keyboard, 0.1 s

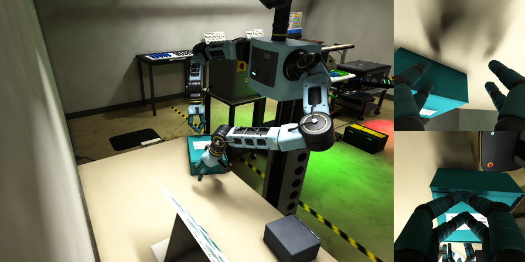R -5 578 1139, 3 95 -29, 98 2 18, 0, tips 19 -1 129, 19 7 131, -19 9 133, -19 3 126. L 36 622 843, -24 92 32, -78 1 -62, 80, tips 18 48 131, 19 -48 131, -19 -48 132, -19 49 131. Base. Camera 689, 0 46 89, 100 1 0

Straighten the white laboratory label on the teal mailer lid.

R> d3 f12 w10 k1 e1 L> d1 f3 w4 e6
